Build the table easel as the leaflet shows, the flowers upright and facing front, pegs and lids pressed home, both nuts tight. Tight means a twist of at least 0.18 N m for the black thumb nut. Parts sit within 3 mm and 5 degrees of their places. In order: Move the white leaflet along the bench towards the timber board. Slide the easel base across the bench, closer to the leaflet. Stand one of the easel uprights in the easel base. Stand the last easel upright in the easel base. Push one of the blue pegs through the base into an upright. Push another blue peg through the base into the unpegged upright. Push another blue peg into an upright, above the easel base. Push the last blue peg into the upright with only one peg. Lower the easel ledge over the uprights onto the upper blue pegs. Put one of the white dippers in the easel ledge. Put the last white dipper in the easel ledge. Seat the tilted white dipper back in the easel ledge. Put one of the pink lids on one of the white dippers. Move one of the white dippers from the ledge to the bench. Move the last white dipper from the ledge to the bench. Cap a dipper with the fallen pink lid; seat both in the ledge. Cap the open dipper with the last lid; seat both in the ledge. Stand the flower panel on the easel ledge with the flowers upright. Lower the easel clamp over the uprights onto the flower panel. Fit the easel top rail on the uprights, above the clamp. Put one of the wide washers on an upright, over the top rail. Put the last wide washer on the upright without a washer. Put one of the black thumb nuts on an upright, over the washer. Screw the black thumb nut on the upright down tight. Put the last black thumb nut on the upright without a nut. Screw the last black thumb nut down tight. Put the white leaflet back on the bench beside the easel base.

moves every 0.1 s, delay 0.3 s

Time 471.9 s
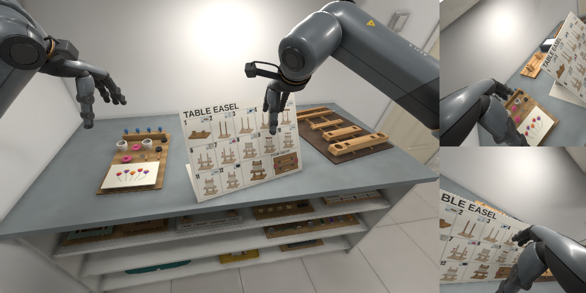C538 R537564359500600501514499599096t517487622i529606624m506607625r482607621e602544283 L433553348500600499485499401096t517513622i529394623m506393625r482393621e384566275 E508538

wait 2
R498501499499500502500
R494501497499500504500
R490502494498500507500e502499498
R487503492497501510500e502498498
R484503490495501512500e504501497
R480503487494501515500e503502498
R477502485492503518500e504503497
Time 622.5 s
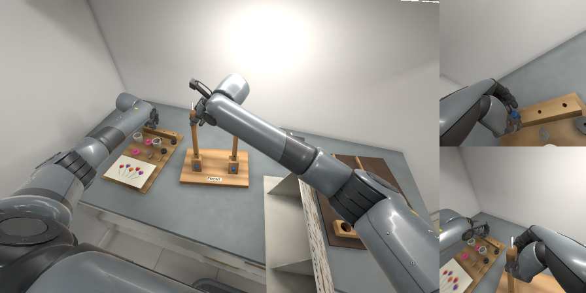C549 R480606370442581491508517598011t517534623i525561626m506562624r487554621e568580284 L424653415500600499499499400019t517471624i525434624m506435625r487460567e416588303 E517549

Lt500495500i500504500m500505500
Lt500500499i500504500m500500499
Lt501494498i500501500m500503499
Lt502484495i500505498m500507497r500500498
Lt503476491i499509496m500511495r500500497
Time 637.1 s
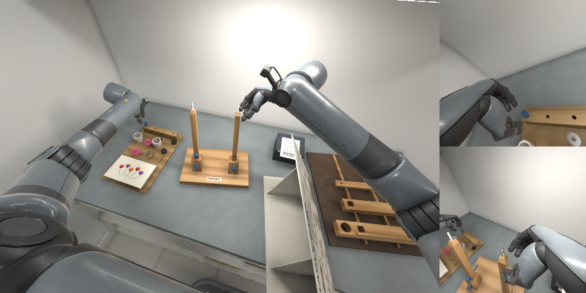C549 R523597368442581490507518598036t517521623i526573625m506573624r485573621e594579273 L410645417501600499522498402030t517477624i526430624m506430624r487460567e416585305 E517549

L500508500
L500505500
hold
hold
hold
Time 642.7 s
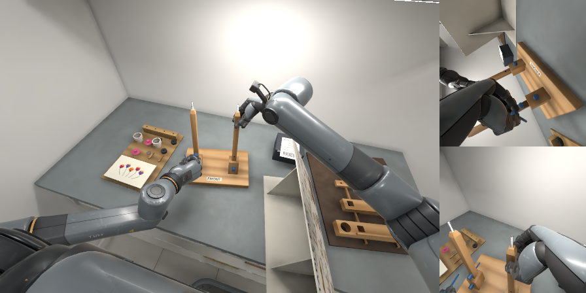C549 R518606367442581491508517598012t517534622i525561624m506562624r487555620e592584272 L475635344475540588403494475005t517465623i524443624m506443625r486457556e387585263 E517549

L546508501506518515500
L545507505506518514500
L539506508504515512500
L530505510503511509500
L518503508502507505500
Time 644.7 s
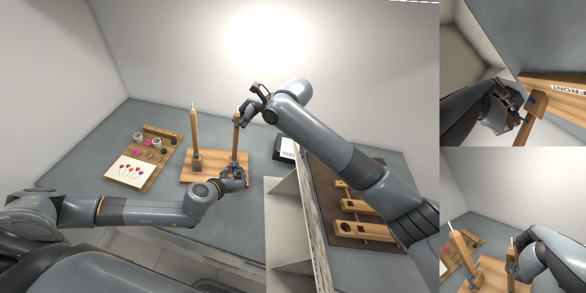C549 R518606367441581491508516598011t517534622i525561625m506562624r487555620e592584272 L515640342515517597415453522005t517465623i524443624m506444625r486457556e405596285 E517549

L500501502
L500501504
L501501505
L501501506
L500501507
L500501507t502477491m500515491
hold
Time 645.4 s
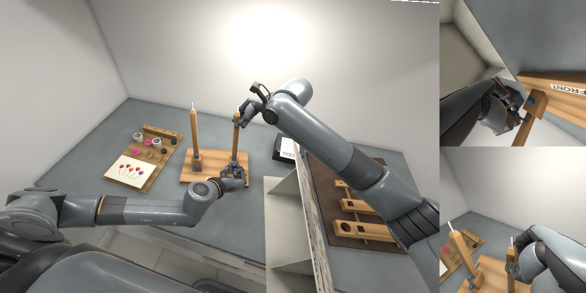C549 R518606367441581492508516598011t517534622i525561625m506562624r487555620e592584272 L515640343515517597415453522005t517465623i524443624m506444625r486457556e405596286 E517549

L500500505499499500500
Rt508540478i498471486m500484493
hold
R500507499
L500501505t503472488i499514494m500518489
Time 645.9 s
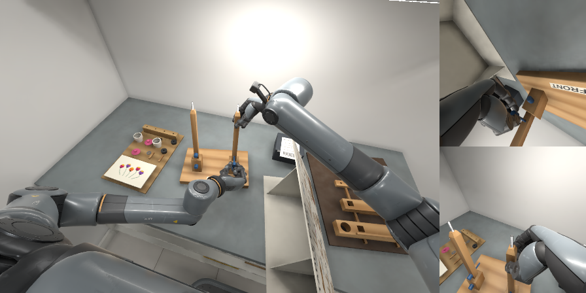C549 R518606367442581492508516598011t517534622i525561625m506562624r487555620e592584272 L515640344515518597414453522005t517465623i524443624m506444624r486457556e406596287 E517549

R500508499 L500501507t506459477i498521490m500524484r500500501
L500501509t506458476i498522489m500525483
R500509499 L500502512t506458475
L500502515
L500502516
L500503517
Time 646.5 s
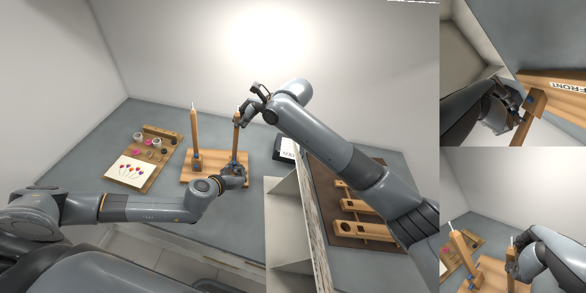C549 R518606367441581492508516598012t517534622i525561625m506562624r487555620e592584272 L515641346515518597414453522004t516464623i524443624m506444624r486457557e406596287 E517549

L501503517499499501500
L501502516
L500502515500499500500
L500502514
L500502513
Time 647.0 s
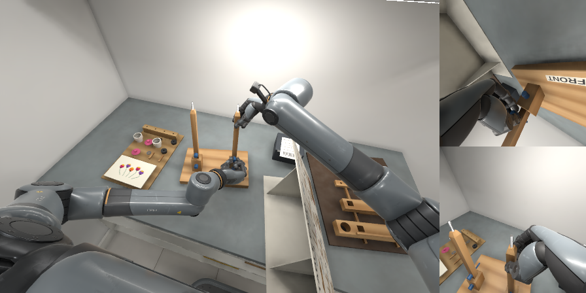C549 R518606367441581492508516598011t517534622i525561625m506562624r487555620e592585272 L516642352514519597415453522004t516464623i524443624m506443624r486457557e408596289 E517549

L500502513
L500502514t508457474m500523486r500500499
hold
Rt507539479i498470485m500483492
hold
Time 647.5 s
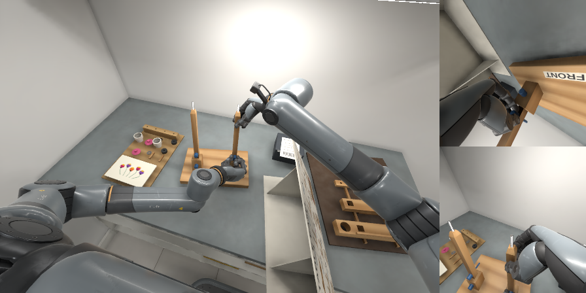C549 R518606368442581492508516598011t517534622i525562625m506562624r487555620e593585273 L516642355515519597414453522004t516464623i524443624m506444624r486457557e409596291 E517549

hold
L500501511t503476490i499511495m500512494
L499501509t500499500i500501500m500501500
L500501507t500501500i500499500m500499500
L500500505t500501500i500498500m500498500
L500500504t500501499i500497500m500498500
L500500504t500502500i500497501m500497500
Lt500508500i501489501m500491500r500501504
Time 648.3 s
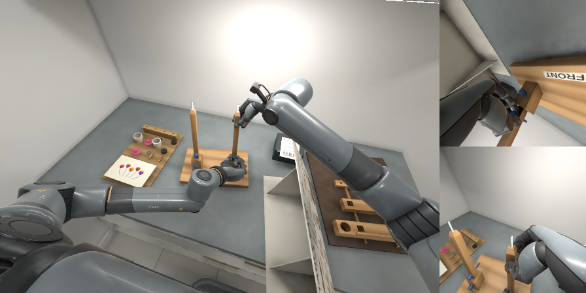C549 R518606367441581492508516598011t517534622i525561625m506562624r487555620e592585272 L516642354514519597414453522008t516467623i524443624m506442625r486457556e409596290 E517549

Lt501510500i501485501m500488499r500501505
Lt501507500i502483501m500492500r500501505
Lt501502500i502484501m500497500r500501506
Li501485502r500501505
Li501485502m500501500r500501504
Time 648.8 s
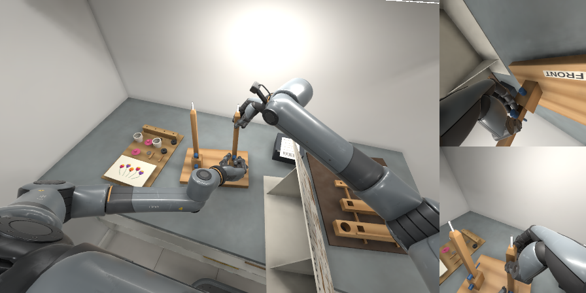C549 R518606367441581492508516598011t517534622i525561625m506562624r487555620e592585272 L516642354514519597414453521024t517475623i525437623m506431624r487459560e409596290 E517549

Li501485502
L500504499i501485502r500500501
R500507500 L499503495i501485502
R500505500 L495502489499498500500
R500503500t505531486i498477490m500487494 L488499484498495498500t500505501i502484501m500495501e490498491
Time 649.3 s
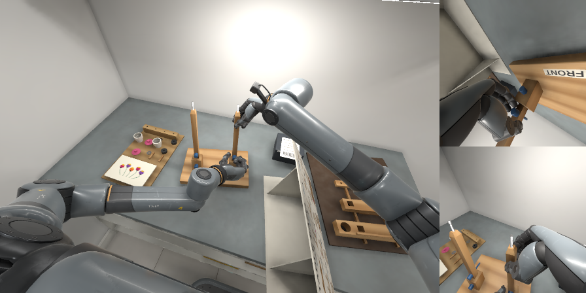C549 R518606367442581492508516598011t517534622i525561625m506562624r487555620e593585272 L516641355514518597414453521028t517475623i526431623m506431624r487460566e409595291 E517549

R500502499t501511496i499492497m500495498 L476496483496491495500t500510500i502480499m500490500e483496484
R500500500t500499500i500501500m500501500r500501500 L466490488495487492500t500513500i501492499m500487500
Rr500502500 L456489493494483490500i500503500
Rt500499500i500502500m500502500r500503500 L450489498494480488500i499508500
Rt500499500i500502500m500502500r500503500 L447491501493479487500
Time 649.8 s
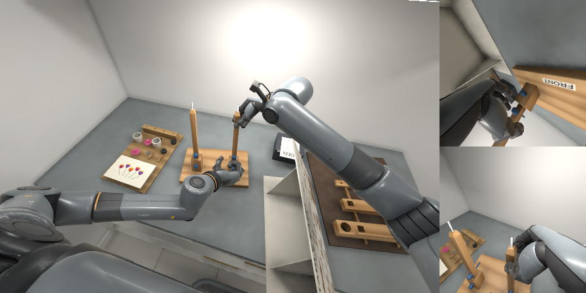C549 R518605367442581491508517598013t517532623i525561625m506562624r487555620e592584272 L508639347505522597410459514048t517482623i528410625m506424625r487460566e403594285 E517549

Rt500495500i501506500m500506500r499507500 L447493504493480487500
Rt500490500i501509500m500509500r499514500 L447496508494480487500e480479477
R501498500t500492501i501507500m500507500r499512500 L449498510494480486500e484480480
R504495501m500503500 L451501514493480486500
R508490501 L454502517493480486500
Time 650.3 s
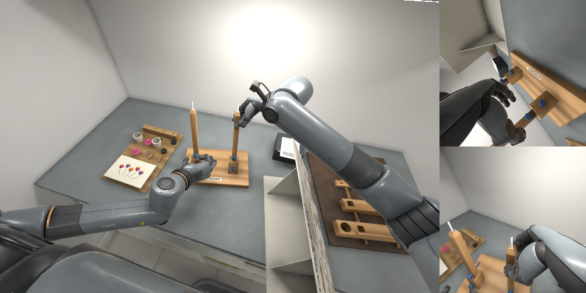C549 R518605367442581490508517598023t517528623i525567625m506567624r486561620e592584272 L479634348477537590403481484055t517489623i527417624m506417625r487460566e390586270 E517549

R515485499 L456503521494480486500
R522480497t500498500i500501500m500502500r500503500 L459503524494480486500
R530479491t500493500i501507500m500507500r499508501 L462504526493479487500
R537481483t500487500i501512500m500512500r499513500 L463504528493479487500e502500508
R544485476m500510500 L465504530493480488500
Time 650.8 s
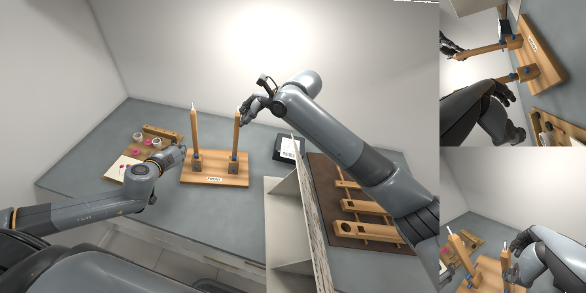C549 R523600366442581491508517598035t517521624i526572625m506572625r485572620e594582272 L452636356459557571414502449055t517489623i527417624m506417625r487460566e384578261 E517549

R548489471m500506500 L465504532492479488500
R549494469i500502500r500502500 L465504533492479488500
R548498469500499499500e529496460 L465505533493479488500
R548502468 L465506534492479489500
R549507468500499500500 L464506534492479489500
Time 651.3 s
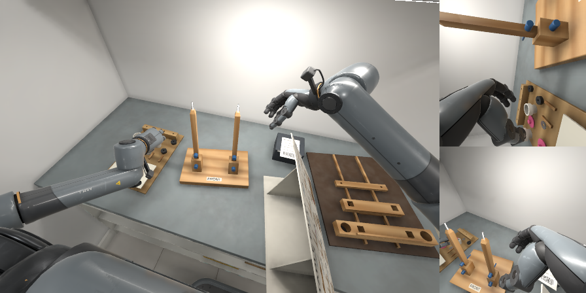C549 R545592355442581491508517598059t517509624i527584625m506584625r484585621e608580260 L432640372453577543442510419055t517489623i527417624m506417625r487460566e384579265 E517549

R548512469501499500500 L463506534492479489500
R547516469502499499500 L463506534492480489500
R545520469502500498500 L466506531493482490500
R544523470502500498500 L471506526494484492500
R543526471502499497500 L480504519496489495500
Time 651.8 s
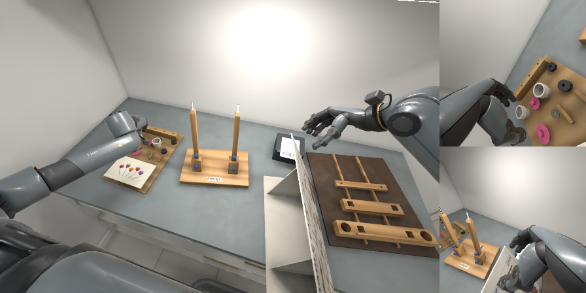C549 R571595337443582492508514599060t517508624i527584625m506585625r484585621e621579236 L412644390461591512480504402055t517489623i527417624m506417625r487460566e390582278 E517549

R543528471502499496500 L488502512498494497500
R541530471503500494500 L494501505499497499500
R540531472504500492500
R539532473503500489500
R538533474502500486500
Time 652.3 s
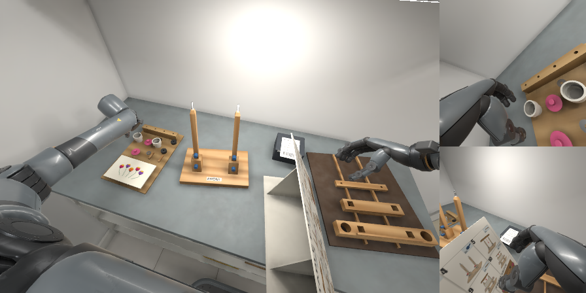C549 R595609321448585496508509599060t517508624i527584625m506585625r484585621e624577211 L401647400471596495502496400055t517489623i527417624m506417625r487460566e399584290 E517549

R536534474501500484500
R535535475501501483500
R534537475500501483500
R533538476500501484500
R529535478499501486500
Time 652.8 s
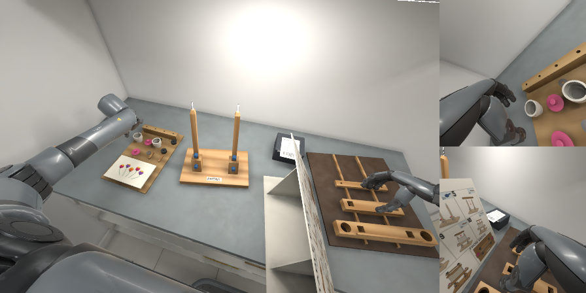C549 R617627307470596501509502600060t517508624i527584625m506585625r484585621e622575194 L401646400471596495502496400055t517489623i527417624m506417625r487460566e400584291 E517549

R524530481499501488500
R517522487499501491500
R510513492500500494500
R505506496500500497500
hold
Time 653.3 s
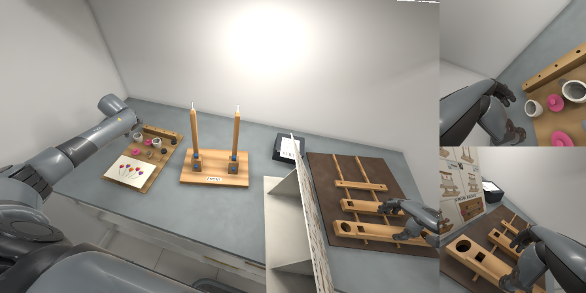C549 R633646295496600500511500599060t517508624i527584625m506585625r484585621e618576185 L401646400471596495502496400055t517489623i527417624m506417625r487460566e400584291 E517549

hold
hold
R500502500
R500505500
R501510499
R502514498
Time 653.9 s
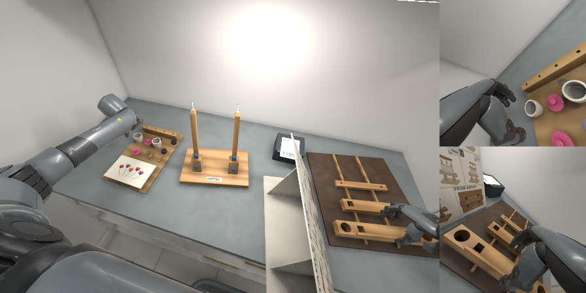C549 R636648293500600500511500599060t517508624i527584625m506585625r484585621e617578184 L401646400471596495502496400055t517489623i527417624m506417625r487460566e400584291 E517549

R502516498499500500500
R501515499
R500513500
R499511500
R500507499
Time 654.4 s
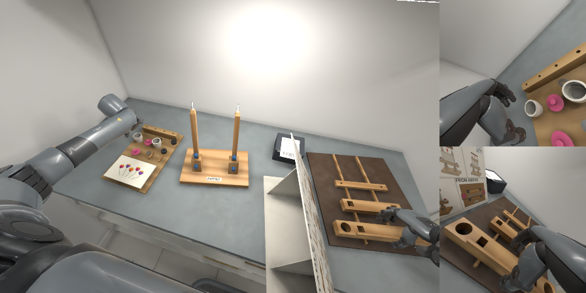C549 R636655293500600499511501599060t517508624i527584625m506585625r484585621e616580185 L401646400471596495502496400055t517489623i527417624m506417625r487460566e400584291 E517549

R500504499
R500502500
hold
hold
hold
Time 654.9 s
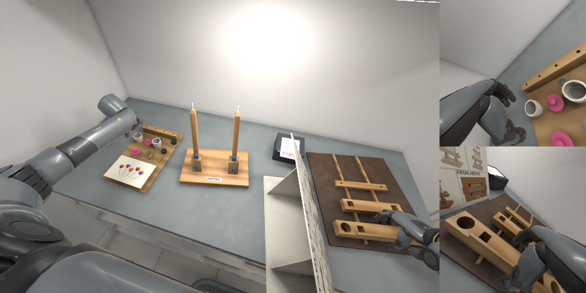C549 R636660293500600499511501599060t517508624i527584625m506585625r484585621e615583186 L401646400471596495502496400055t517489623i527417624m506417625r487460566e400584291 E517549

Rt500505500i500495500m500495500r500495500
hold
Rt500505500i500495500m500495500r500495500
Rt500504500i500495500m500495500r500495500
Rt500504500i500495500m500495500r500495500
Rt500504500i500495500m500495500r500495500
Rt500504500i499495500m500495500r500495500
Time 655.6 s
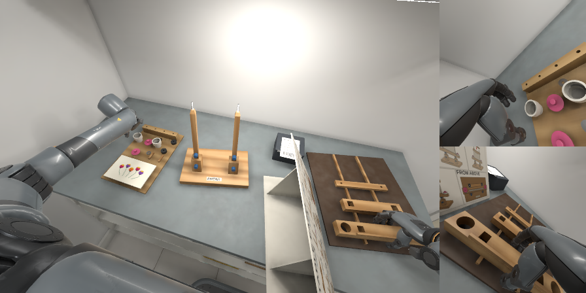C549 R636659293500600499511501599051t517513624i527580625m506580625r484581621e615583186 L401646400471596495502496400055t517489623i527417624m506417625r487460566e400584291 E517549

Rt500504500i499495500m500495500r500495500
Rt501509499i500495499m500498499r501494500
Rt502528493i499486497m500494498r500497499
Rt505545483i498477493m500489496r500494499
Rt505548480i498474491m500487496r500493498
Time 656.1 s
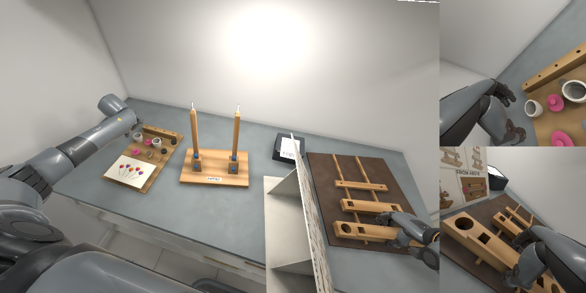C549 R636659293500600499511501599042t517516624i526574625m506574625r485573621e615583186 L401646400471596495502496400055t517489623i527417624m506417625r487460566e400584291 E517549

Rt505549479i498471490m500484495
hold
Rt506548479
hold
hold
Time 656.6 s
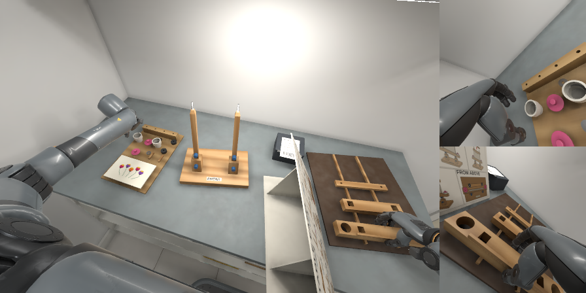C549 R636660293500600499511501599038t517519624i526573625m506573624r485573621e615583186 L401646400471596495502496400055t517489623i527417624m506417625r487460566e400584291 E517549

R500498500
R500495500
R500488500
R498480502
R496470506500499501500
R492463512500498503500
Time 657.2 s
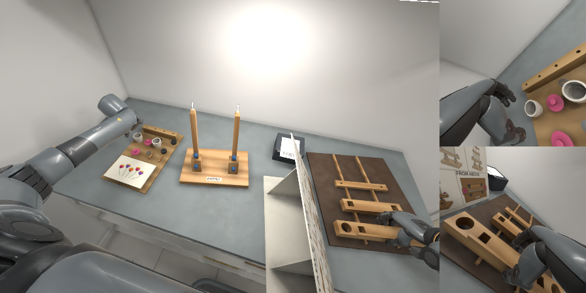C549 R636658293500600499511501599038t516519624i526573625m506573624r485573621e615583186 L401646400471596495502496400055t517489623i527417624m506417625r487460566e400584291 E517549

R487458519500498504500
R483455524500498504500 L500500500
R480454527499498505500
R477454528499498505500
R474455528500497504500
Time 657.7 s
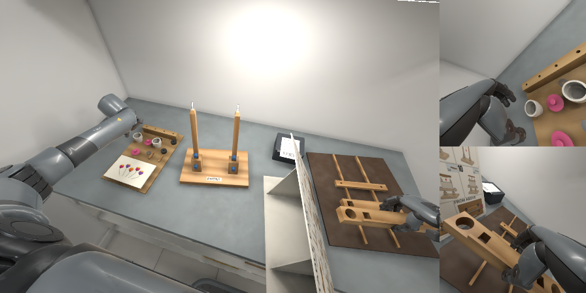C549 R631640299496600499509501600038t516519624i526573625m506573624r485573621e619576187 L401646400471595495502496400055t517489623i527417624m506417625r487460566e400584291 E517549

R472456527500497504500
R469458527500498503500
R467460527500499503500
R464462527500499503500
R462464526500499502500
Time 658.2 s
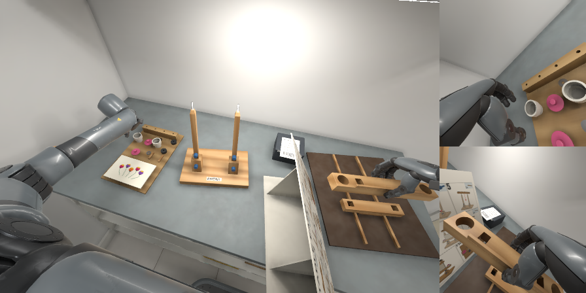C549 R618615314488599498504503600038t516519624i526573625m506573624r485573621e624571199 L401646400471595495502496400055t517489623i527417624m506417625r487460566e400584291 E517549

R459467525
R457468524501499501500
R455469523501499500500
R454471522
R452473522500500499500
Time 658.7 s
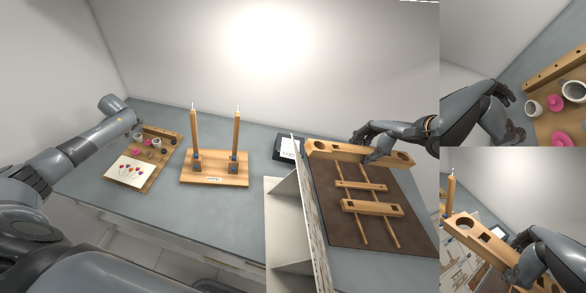C549 R596596329485599497502503600038t516519624i526573625m506573624r485573621e626571218 L401646400471595495502496400055t517489623i527417624m506417625r487460566e400584291 E517549

R451475521
R450477520500500499500
R449478520500500498500
R448480519500500498500
R447482518499500498500
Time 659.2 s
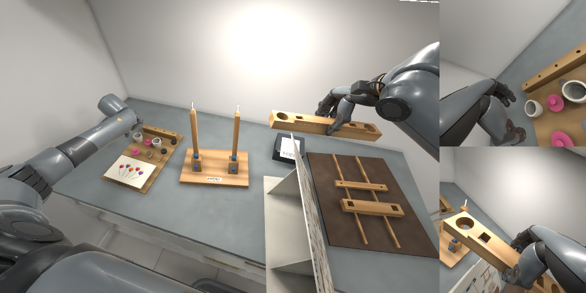C549 R571582341486599497502503600038t516519624i526573625m506573624r485573621e622570244 L401646400471595495502496400055t517489623i527417624m506417625r487460566e400584291 E517549

R447484518499501497500
R446486518499501497500
R446491519498501497500
R446495520498501497500
R447500521498500497500e454482529
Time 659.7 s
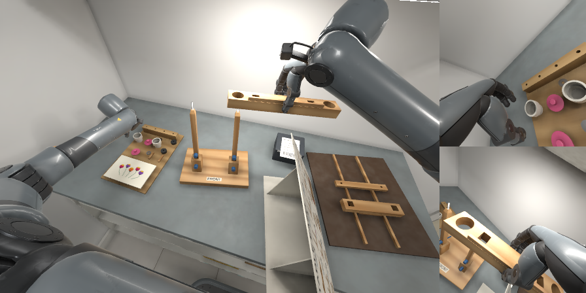C549 R542572352491599495504505600038t516519624i526573625m506573624r485573621e606564270 L401646400471595495502496400055t517489623i527417624m506417625r487460566e400584291 E517549

R448504523497500497500e451481525
R451510525496501498500e447484521
R455515526496501499500e447489515
R464517523497500499500e453492510
R474516517497500499500e463494504
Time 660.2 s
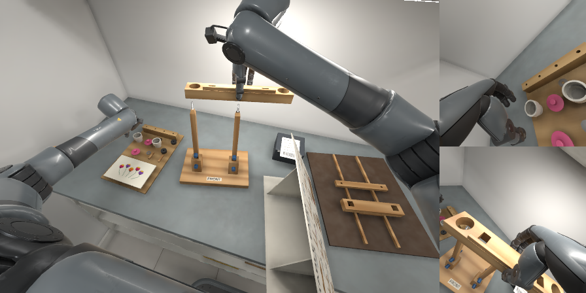C549 R513572364497599489505511599038t516519624i526573625m506573624r485573621e581554287 L401646400471596495502496400055t517489623i527417624m506417625r487460566e400584291 E517549

R486511510
R495507504
hold
R502500501
hold
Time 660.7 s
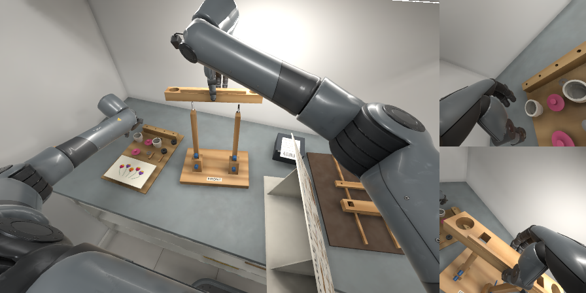C549 R498580373499598483506517598038t517519624i526573625m506573624r485573621e559550292 L401647400471596495502496400055t517489623i527417624m506417625r487460566e400584291 E517549

hold
R501500499
R503500499499501501500
R504502499
R504505498499501501500
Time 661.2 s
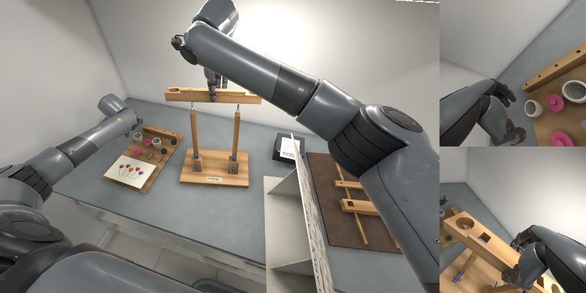C549 R498581373499599483506517598038t516519624i526573625m506573624r485573621e558550292 L401647400471596495502496400055t517489623i527417624m506417625r487460566e400584291 E517549

R503509498
R502511497
R501511497
R500510497
R499507498
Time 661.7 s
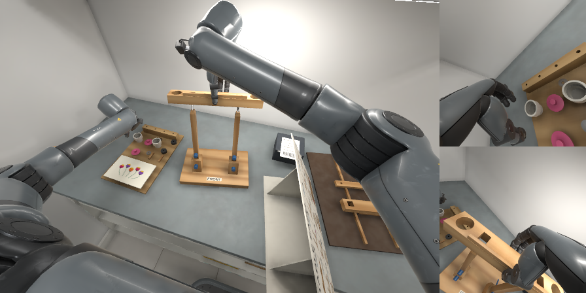C549 R499584373497598482507519598038t516519624i526573625m506573624r485573621e560552292 L401647400471596495502496400055t517489623i527417624m506417625r487460566e400584291 E517549

R500504499
hold
R500500499
hold
Rt507548478r500493498
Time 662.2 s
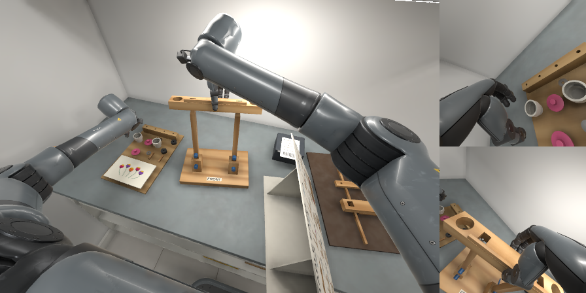C549 R499588372497598482507518598038t516519624i526573625m506573624r485573621e561555292 L401647400471596495502496400055t517489623i527417624m506417625r487460566e400584291 E517549

hold
hold
R499499499500499500500
R499500498
R499502498
R500505499
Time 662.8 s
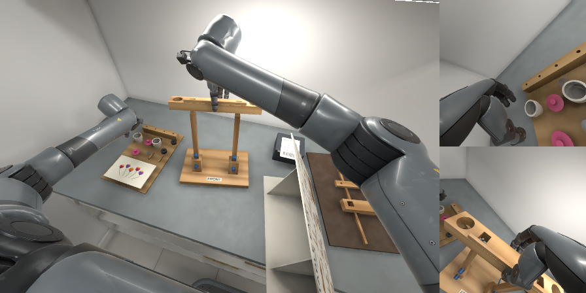C549 R499589372497598482507518598037t517519624i526573625m506573624r485573621e561556292 L401647400471596495502496400055t517489623i527417624m506417625r487460566e400584291 E517549

R500507498
R500507498
R501507498
R500506498
R500504498
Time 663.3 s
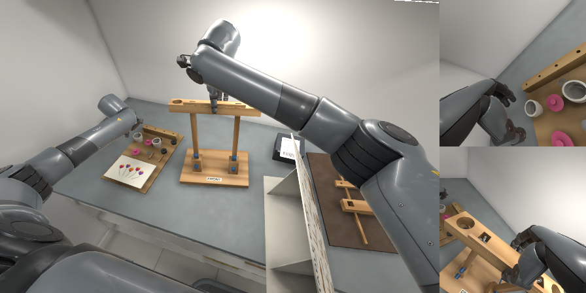C549 R499591371497598482506519598037t517519624i526573625m506573624r485573621e562557291 L401647400471596495502496400055t517489623i527417624m506417625r487460566e400584291 E517549

R500501499
hold
hold
hold
R500503499
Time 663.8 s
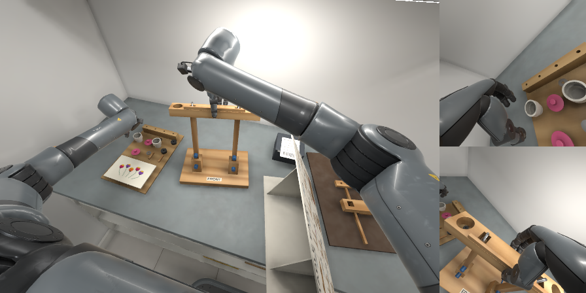C549 R499594370497598482506519598037t517519624i526573625m506573624r485573621e562559291 L401647400471596495502496400055t517489623i527417624m506417625r487460566e400584291 E517549

R500507498
R500514497
R500521496
R500527494
R500529494e506513496
R500531494e505513496
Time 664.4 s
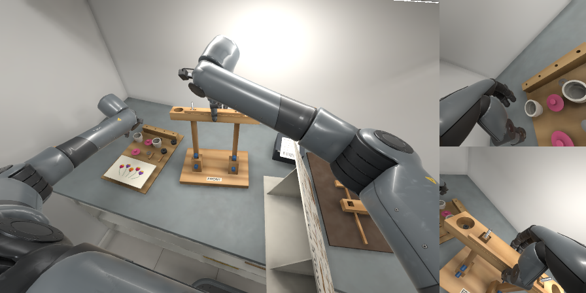C549 R499599370498598482506518598037t517519624i526573625m506573624r485573621e563561291 L401647400471596495502496400055t517489623i527417624m506417625r487460566e400584291 E517549

R500531493e504515495
R499531493e503514495
R499531494
R500531494
R500529494500500501500
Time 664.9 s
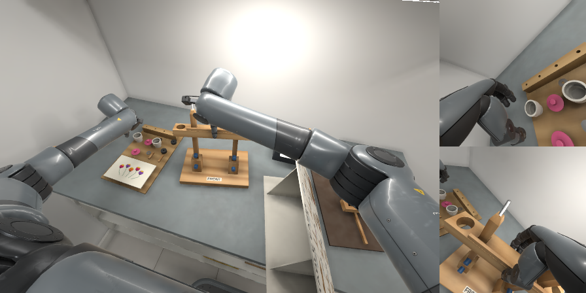C549 R498616366498598482506518598037t517519624i526573625m506573624r485573621e565569289 L401646400471596495502496400055t517489623i527417624m506417625r487460566e400584291 E517549

R500525495
R500520495
R500513497
R500508498
R500504498
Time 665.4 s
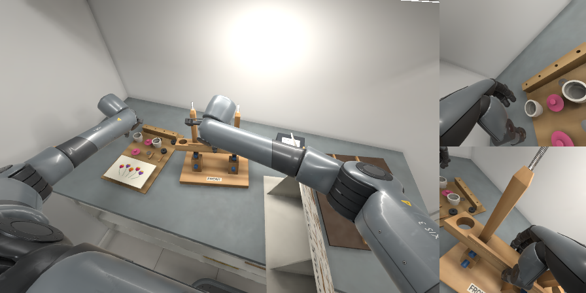C549 R498632364497598482506519598037t517519624i526573625m506573624r485573621e565576286 L401646400471596495502496400055t517489623i527417624m506417625r487460566e400584291 E517549

R500502499
hold
hold
R500502499t504537488i498478494m500488497r500495499
Rt501514498i500492499m500496499r500498500
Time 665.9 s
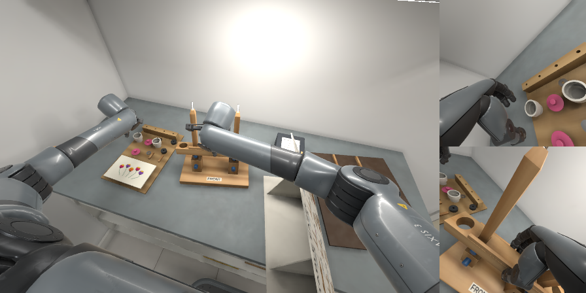C549 R498635363497598482506518598037t517519623i526573625m506573624r485573620e565578285 L401646400471596495502496400055t517489623i527417624m506417625r487460566e400584291 E517549

Rt500499500i500501500m500501500r500501500
Rt500499500i500501500m500501500r500501500
Rt500499500i500502500m500502500r500502500
Rt500498500i500501500m500502500r500502500
Rt500494500i500505500m500505500r499506500
Rt500491499i501511499m500510499r499511500
Rt500494500m500508500r499509500
Rt500498500i500504500m500503500r500503500
